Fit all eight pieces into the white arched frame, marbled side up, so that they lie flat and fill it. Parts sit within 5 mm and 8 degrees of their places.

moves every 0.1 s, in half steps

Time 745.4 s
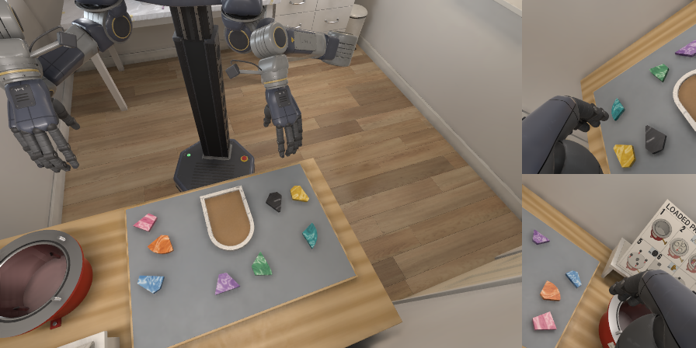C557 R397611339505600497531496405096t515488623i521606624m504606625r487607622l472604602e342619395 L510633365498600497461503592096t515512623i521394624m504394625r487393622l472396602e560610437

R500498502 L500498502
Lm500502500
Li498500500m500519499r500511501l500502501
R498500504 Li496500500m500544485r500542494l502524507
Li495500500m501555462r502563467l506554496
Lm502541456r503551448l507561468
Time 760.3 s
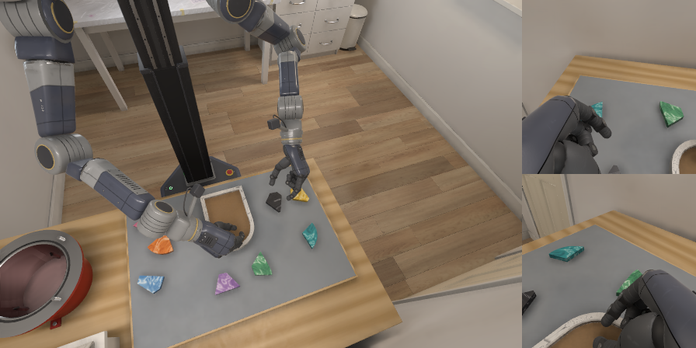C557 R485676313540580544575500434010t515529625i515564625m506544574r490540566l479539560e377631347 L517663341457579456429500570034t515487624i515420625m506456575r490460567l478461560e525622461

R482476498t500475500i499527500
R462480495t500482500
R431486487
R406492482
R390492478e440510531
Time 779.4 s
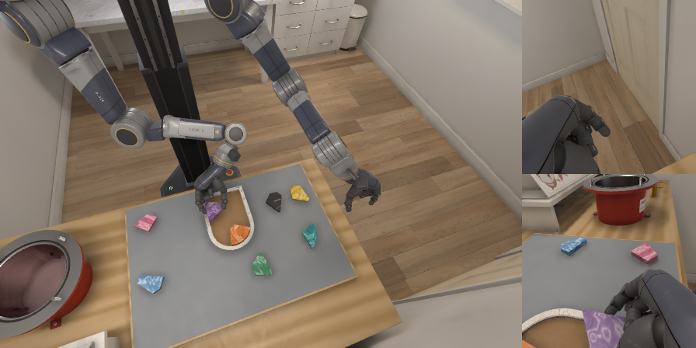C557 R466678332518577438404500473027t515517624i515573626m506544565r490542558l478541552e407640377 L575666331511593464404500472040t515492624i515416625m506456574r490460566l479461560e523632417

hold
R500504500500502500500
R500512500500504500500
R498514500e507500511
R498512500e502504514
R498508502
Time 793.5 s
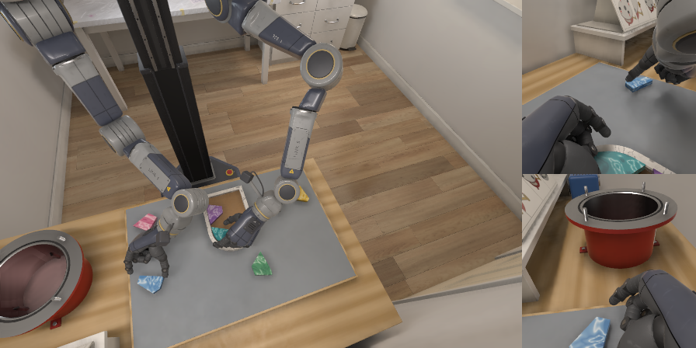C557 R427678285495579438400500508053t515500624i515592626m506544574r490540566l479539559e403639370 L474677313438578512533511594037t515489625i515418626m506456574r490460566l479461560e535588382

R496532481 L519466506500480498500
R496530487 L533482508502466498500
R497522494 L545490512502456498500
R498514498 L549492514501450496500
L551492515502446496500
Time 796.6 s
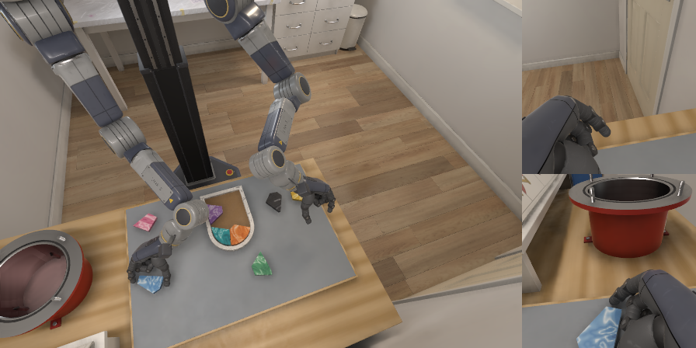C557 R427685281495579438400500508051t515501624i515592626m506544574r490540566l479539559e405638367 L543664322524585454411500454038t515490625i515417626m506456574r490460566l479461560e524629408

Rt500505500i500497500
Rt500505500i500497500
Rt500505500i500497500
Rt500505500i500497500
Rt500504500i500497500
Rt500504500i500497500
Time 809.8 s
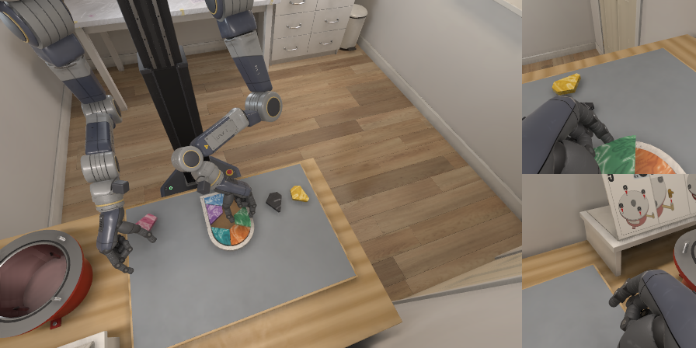C557 R424666294555579473456500410048t515504625i515589626m506543574r490540566l479539559e375648401 L488676326514586450404500472027t516485625i515430626m507456566r490458559l478459553e503639402

L494506517e485516526
L497504506e489508511
L498502502t500494500i501507499
Lt500496500i500505499m500500501r500500501l501500501
Lt500495500r500501501l501501501
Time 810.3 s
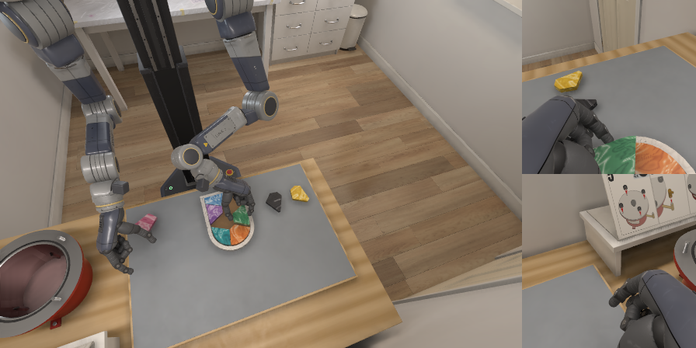C557 R424666294555579473456500410048t515504625i515589626m506543574r490540566l479539559e375648401 L487677327514585450404500473028t515486625i515430626m507456566r490458558l479459553e500641406

Lm500500502r500501502l500501502
L500502502503500494500
L500506500504500482500
L498510500505498480500e484498482
L498512500e482504498
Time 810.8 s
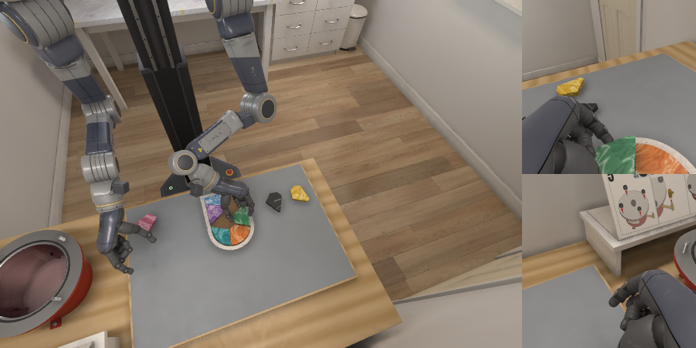C557 R424666294555579473456500410048t515504625i515589626m506543574r490540566l479539559e375648401 L488679327522585452404509472028t515486625i514429626m507456567r490459560l478460554e499640403

L500512502500500498500e489506507
L500510502
L500506502
hold
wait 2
Lt500497500i501503500
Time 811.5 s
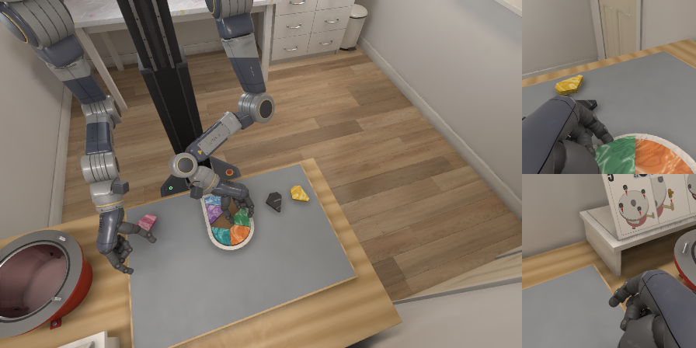C557 R424666294555579473456500410048t515504625i515589626m506543574r490540566l479539559e375648401 L488681327523585452404510472028t515486625i514429626m507456567r490459560l478460554e497641404

Lt500499500i500501500
Lt500502500i500498500
Lt500503500i500497500
L500500502t500504500i500496500
Lt500507500i500489500m500500502r500500502l500500501
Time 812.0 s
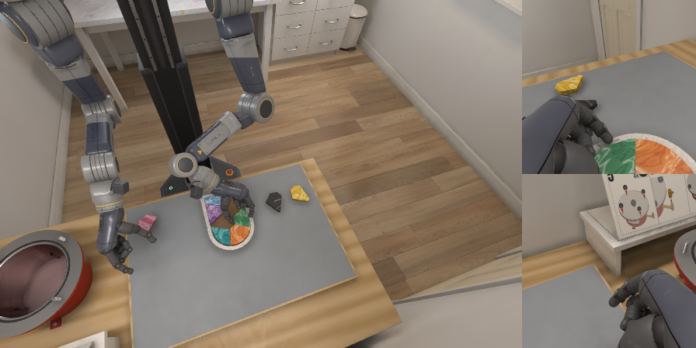C557 R424666294555579473456500410048t515504625i515589626m506543574r490540566l479539559e375648401 L488681327523585452404510472032t515488625i515426626m507456567r490459560l478460554e497641404

Lt500504500m500500504r500501503l500500502
Lt500500499m500500505r500502503l500500503
Lt500498500m500500504r500501503
Lt500498500m500500503
Lr500500502l501500501
Lr500500502
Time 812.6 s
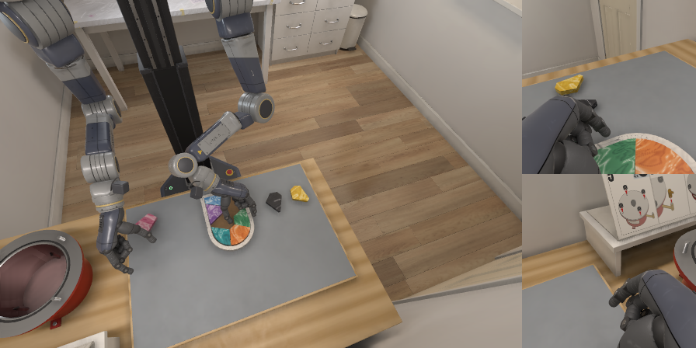C557 R424666294555579473456500410048t515504625i515589626m506543574r490540566l479539559e375648401 L488681327523585452404510472039t515490625i514417626m507456574r490460566l479460558e497641404

hold
Ll500501501
hold
R503498504500498500500 L500492502t500509500i501490500
R511500507t501505500i501495500m500500498r500501499l500500499 L500482502t500511500i501489500
R532502518500492500500t500502500i500498500m500501500r499500500l500501500 L503468504e495504511
R558504532498484500500t500502500i500498500m500501500l500501500 L511456509502502500500e495508520
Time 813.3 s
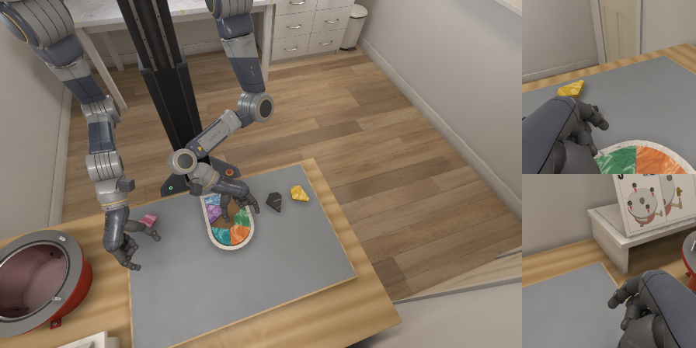C557 R429666296557579476460500408044t515506625i515587626m506544574r490540566l479539559e375648401 L488677327523585453404510473054t515500625i515406626m507456574r490460566l478461559e497642405

R583506543498478500500t500507500i500493500m500500498r500500498l500500498 L529454526506506503500
R596508551500474498500t500501500i500498500m500499500r501500500l500499500 L556458548507512505500e495522588
R604506552500472498500t500499500i500502500m500499501r500500501 L575464562509516509500e443532632
R602506553500474498500m500500502 L584462569511518509500e384526636
R600506551500474498500 L589458574513518506500e360508603
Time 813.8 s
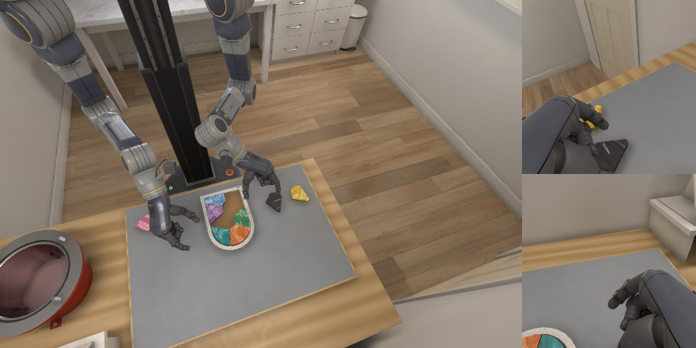C557 R456668310562578490483500401043t515507625i515587626m506543574r490540566l478539559e376648399 L505666342510590458401505486055t515501625i515406626m507456574r490460566l478461559e484648430

R600508551500472500500 L593458576514518504500e377494561
R602508551498472500500 L593460574513516506500e420492526
R604510552498472498500 L588464570513516506500e464494501
R604510552500474498500 L571470557510514503500e491500493
R604508552500474498500 L542482538506510501500e501502492
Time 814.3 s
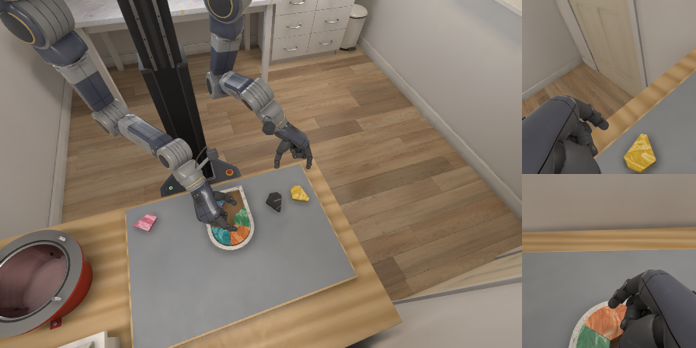C557 R485671325563578505509500400043t515507625i515587626m506544574r490540566l478539559e386648395 L527656360500595468400500501055t515501625i515406626m507456574r490460566l478461559e466646437

R602506551500472498500 L518490518504504501500e505502495
R600506551500472498500
R589508546500476500500
R570508535500482500500
R543506524500488498500
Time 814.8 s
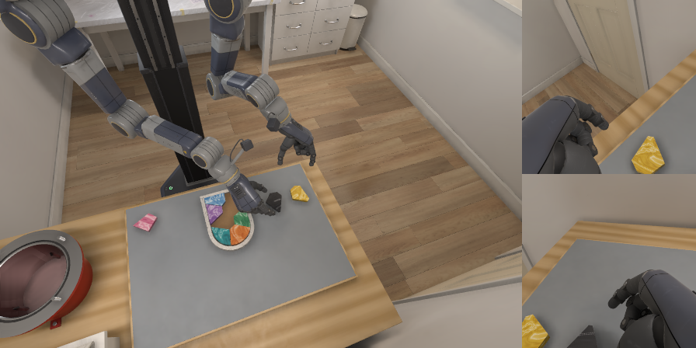C557 R509674337561577519530500405043t515507625i515587626m506544574r490540566l478539559e400645391 L528656361499595469400500502055t515501625i515406626m507456574r490460566l478461559e466647436

R519504512
R503502504
L498498502
R496500499500500500500
hold
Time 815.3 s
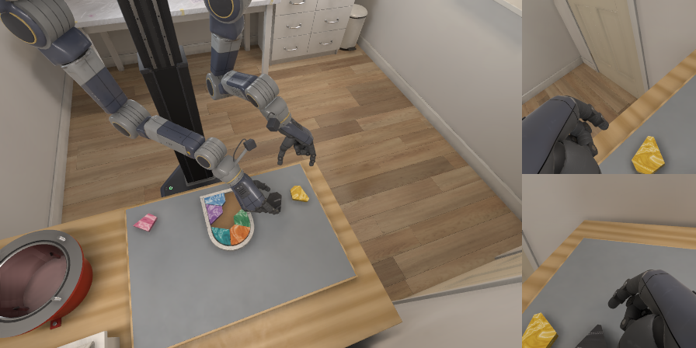C557 R510674338561577520531500405043t515507625i515587626m506544574r490540566l478539559e401644390 L528656361499595469400500502055t515501625i515406626m507456574r490460566l478461559e466647437

hold
hold
hold
R496498501 L496498501
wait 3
R498496502 Lt500493500i500506500
R496492501 Lt500499500i500501500
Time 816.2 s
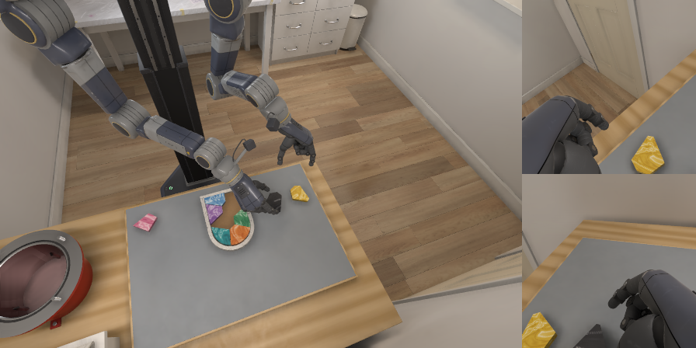C557 R510674338561577520531500405043t515507625i515587626m506544574r490540566l478539559e401645390 L528656361499595469400500502053t515500625i515407626m507456574r490460566l478461559e466647437

R485488506500502500500 Lt500495500i500505500m500500499r500499498l501500499
R468486512500506502500 Lt500497500m500500501r500499500l501500501
R441482523497512506500
R413478533497516508500 Lt500497500i500503500r500500501l500500501
R398474539499520508500 Lt500497500i500503500
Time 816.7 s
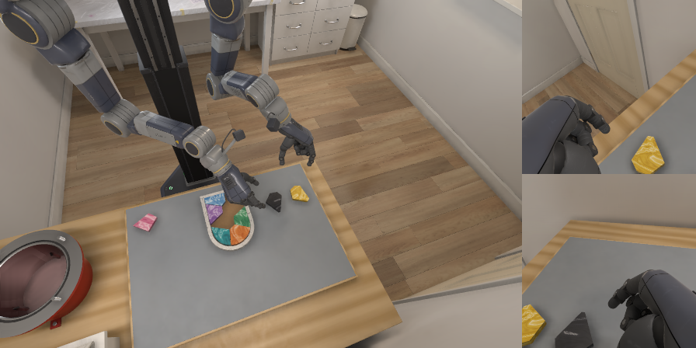C557 R498670342559579514524500403043t515507625i515587626m506544574r490540566l478539559e391647394 L528656361499595469400500502045t515495625i516412626m507456575r490459566l479461560e466647437

R400474538499520508500 Lt500497500i500503500
R436482524499512506500 Lt500499500i500501500m500500499
Lt500494500i500506500m500500497r500500498l500500498e512502504
Lt500501500i499500500m499500500r500501500l501500500
R500500500 L500500500t500496500i500504500m500500499r500500499l500500499e511500505
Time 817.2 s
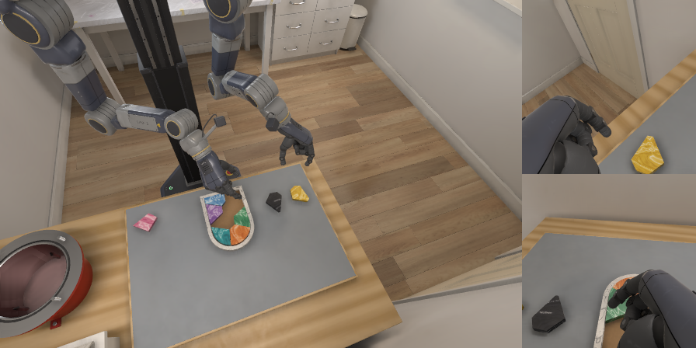C557 R484667347557582508514500401043t515507625i515587626m506544574r490540566l478539559e380648396 L528656361499595469400500502038t515490625i515418626m506456573r490460565l479461559e468647437

Lt500501500i500498500m500500501r500500501l500500501e511500505
R464490514499506504500 L494502501498502500500m500500501
R422480530499516508500 L492506499496504499500
R402476538499520508500 L481522490488510500500
R407476536499518508500 L469540478480518501500e446482542
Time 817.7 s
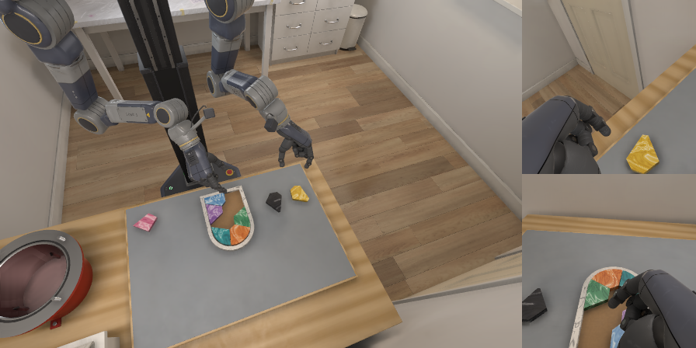C557 R471664351554584502505500400043t515507625i515587626m506544574r490540566l478539559e369647397 L526658360498594465400500506039t515490625i515416626m506456574r490460566l479461560e465646440

R432482526499512506500 L459556471471522502500e439476549
R464490516501506504500 L456564466467526504500e442474547
R485496506502504502500 L461558471471522506500e459478533
L475544479477516505500
L485528488488510502500
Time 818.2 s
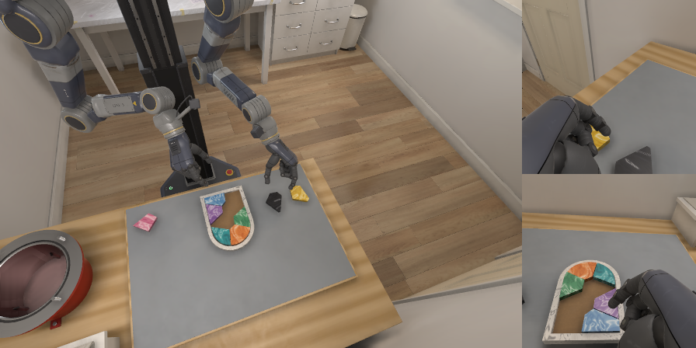C557 R461661354552586499498500400043t515507625i515587626m506544574r490540566l478539559e362646397 L516672351485582445403500526039t515491625i515416626m506456574r490460566l479461560e453640450

L492512497
L496502499498500500500
hold
L500500502
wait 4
R499500504
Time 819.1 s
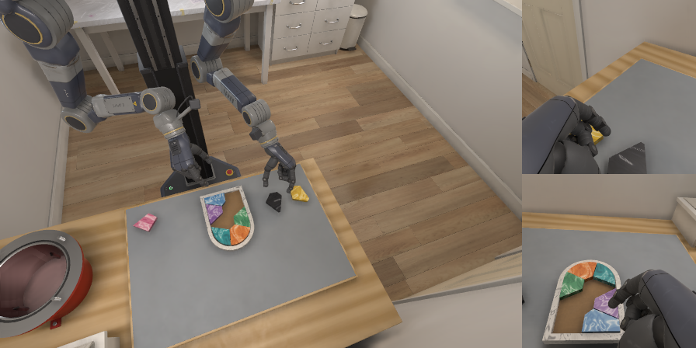C557 R461661354552586499498500400043t515507625i515587626m506544574r490540566l478539559e363646397 L515674350484581443404500527039t515491625i515416626m506456574r490460566l479461560e453640451

hold
R500500502
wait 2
L497506496
L495516489
L494526483
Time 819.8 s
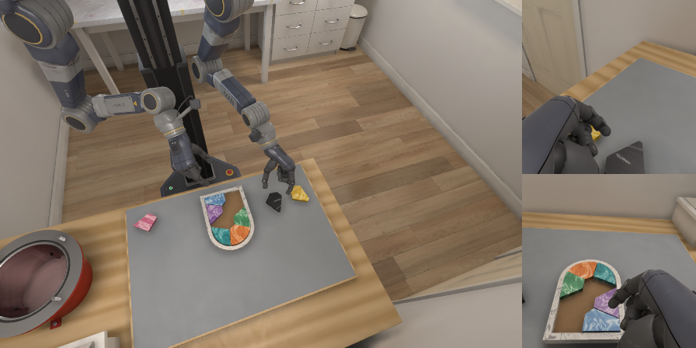C557 R461661354552586499498500400043t515507625i515587626m506544574r490540566l478539559e363646397 L515676349484581443404500527039t515491625i515416626m506456574r490460566l479461560e453640450

L494530481
L494532483
L496532487
L497524494
L498516500
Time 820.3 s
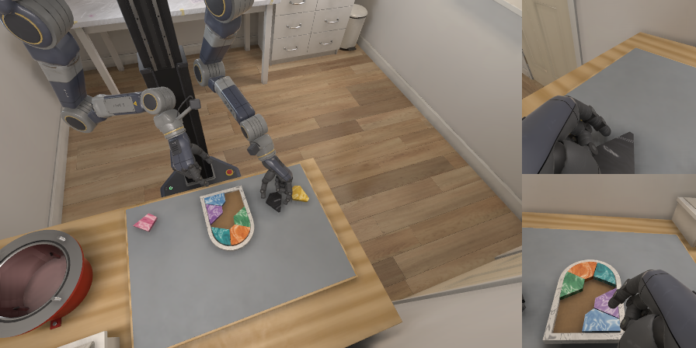C557 R461661354552586499498500400043t515507625i515587626m506544574r490540566l478539559e363646397 L514684344484581443404500527039t515491625i515416626m506456574r490460566l479461560e455642448

hold
L500502502
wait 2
Lt500496500i500504500
hold
Lt499496500
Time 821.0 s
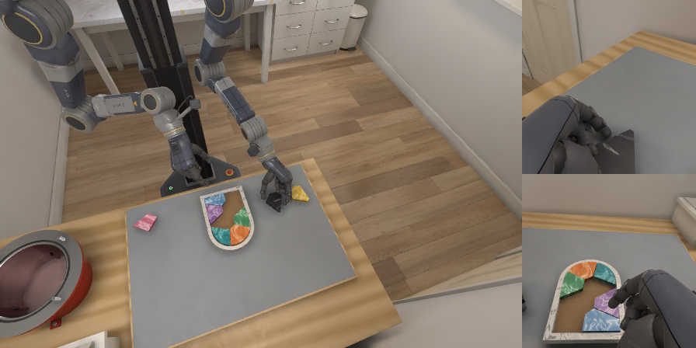C557 R461661354552586499498500400043t515507625i515587626m506544574r490540566l478539559e363646397 L514685344484581443404500527036t516489625i515419626m506456574r490460566l479461560e455642448

Lt499496500i500505500
hold
Li499505500
Lt499496500i499506500
Li500506500
Lt499495499i500507499
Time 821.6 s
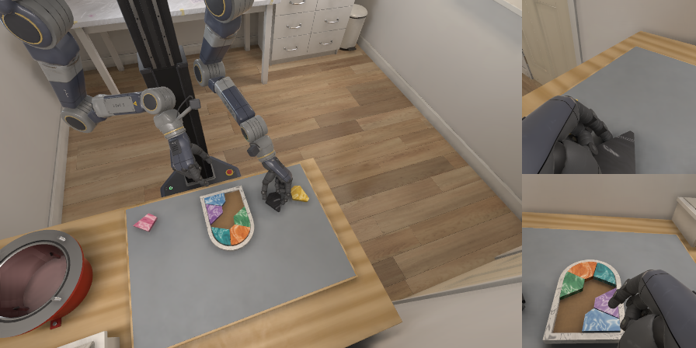C557 R461661354552586499498500400043t515507625i515587626m506544574r490540566l478539559e363646397 L514685344484581443404500527030t515486625i515426626m506456574r490460566l479461560e455642448

Lt500498499i501505499
Lt500493499i501508498m500500498r500500498l500500498
Lt500492499i501509498m500500497r500500497l501500497
L498494502m500500497
L498482502m500500497r500500497l501499497
L498466500500502500500m500500497r500500497
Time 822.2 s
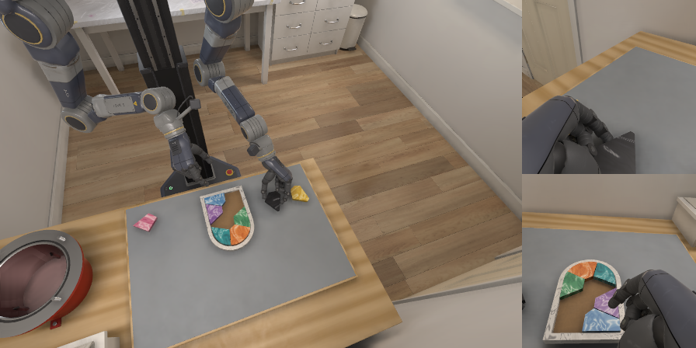C557 R461661354552586499498500400043t515507625i515587626m506544574r490540566l478539559e363646397 L514684345484581443404500527028t515486624i515428625m506456571r490460563l479461556e455642448

L496452499500506500500
L491456495498514500500i501507499m500500497r500500497l500500498
L477474487498528500500
L466490480500542500500m500500497r500499498l500499498
L461496475500552500500
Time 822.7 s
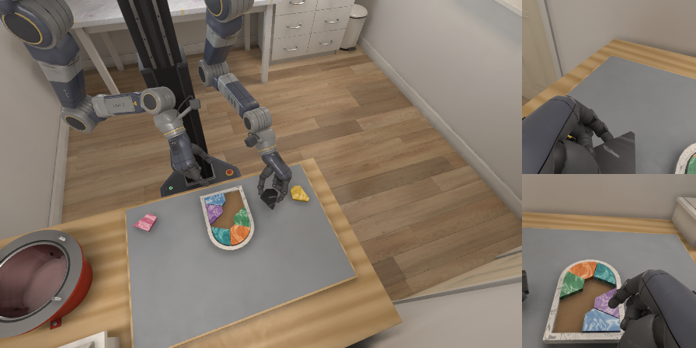C557 R461661354552586499498500400043t515507625i515587626m506544574r490540566l478539559e363646397 L509676342473581447411500546028t515485624i515428625m506456567r490460559l479460553e460643449

L457498472500556500500
L453498472500558500500t501492500m500499499r499499499
L453498472500558500500
L453498472498558500500
L453498472498558500500
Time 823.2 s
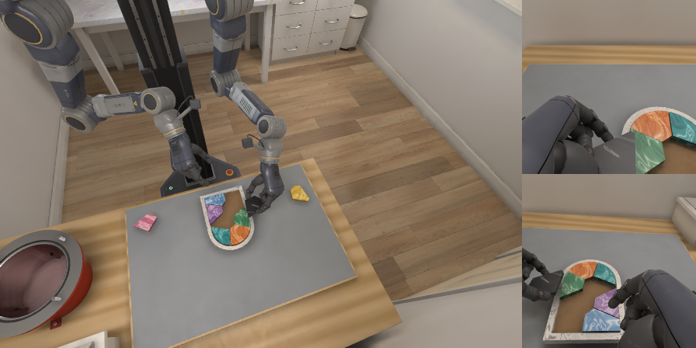C557 R461661354552586499498500400043t515507625i515587626m506544574r490540566l478539559e363646397 L496676334450581469447500585029t515485625i515428625m506455565r490458558l479459553e470647440

L453498472500556500500
L453498472500556500500
L451498472500558500500
L451498472500556500500
L451498472500556500500
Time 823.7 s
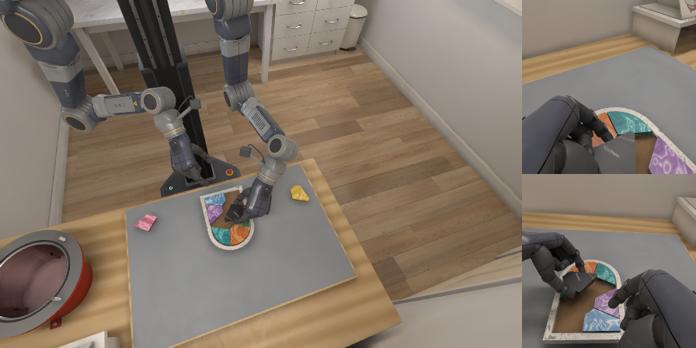C557 R461661354552586499498500400043t515507625i515587626m506544574r490540566l478539559e363646397 L483676327441581499499500600029t515485625i515428625m506455565r490458558l479459553e483648423

L457500474500550500500
L466502480500538500500
L477506489498524500500
L488506496498510500500
L496504501
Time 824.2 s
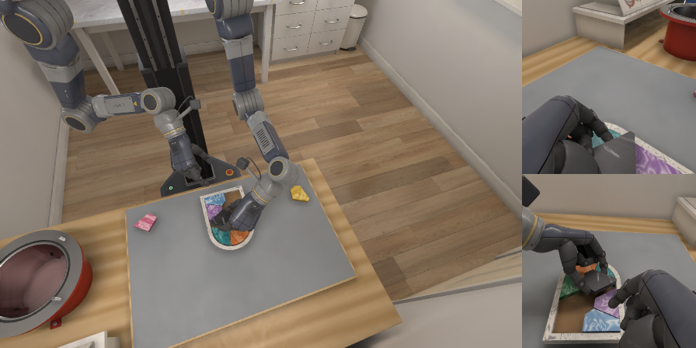C557 R461661354552586499498500400043t515507625i515587626m506544574r490540566l478539559e362646397 L475677323443581517530500596029t515485625i515428625m506455565r490458558l479459553e490645411

hold
hold
hold
Lt502492499i500507499r500499499
L500500502
